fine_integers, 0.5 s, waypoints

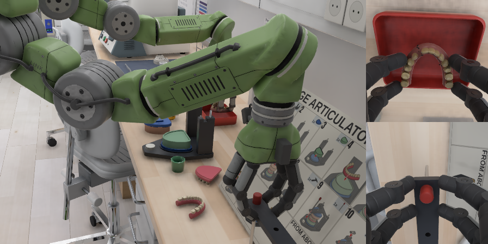R 438 -435 1010, 0 0 -100, 100 -1 0, 21, tips 18 -19 145, 18 19 145, -18 19 145, -18 -19 145. L 645 244 902, 10 0 -99, 0 100 0, 44, tips 18 30 146, 18 -30 145, -18 -37 146, -18 37 147. Base. Camera 150 -924 1396, 27 87 -41, 96 -28 4
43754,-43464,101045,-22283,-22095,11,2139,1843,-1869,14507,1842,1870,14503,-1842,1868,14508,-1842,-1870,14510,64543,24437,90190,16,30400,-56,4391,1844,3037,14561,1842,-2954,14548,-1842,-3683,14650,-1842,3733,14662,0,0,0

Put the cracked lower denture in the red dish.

43724,-43473,101137,-22311,-22117,49,647,1816,345,13483,1892,-1413,12843,-1742,-1640,12508,-1792,1629,12565,64499,24460,87856,18,30366,-50,2896,1842,2729,14490,1842,-2366,14395,-1842,-2287,14392,-1842,2305,14398,10,-2,1
